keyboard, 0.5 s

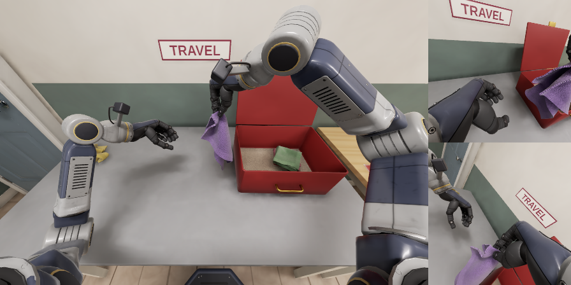R 12 212 373, -12 98 17, -56 -21 80, 1, tips 14 36 125, 21 51 126, 3 53 126, -13 47 121, -28 49 110. L -150 340 381, 70 72 -3, -6 2 -100, 36, tips 15 -21 124, 21 -72 125, 4 -73 125, -12 -73 121, -27 -75 109. Base. Head 0 42. Camera 1405, 0 67 74, 100 0 0

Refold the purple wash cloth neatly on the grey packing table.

R> a5 f57 s1 k1 l1 x1 L> d24 r17 s7 k1 q3 l9
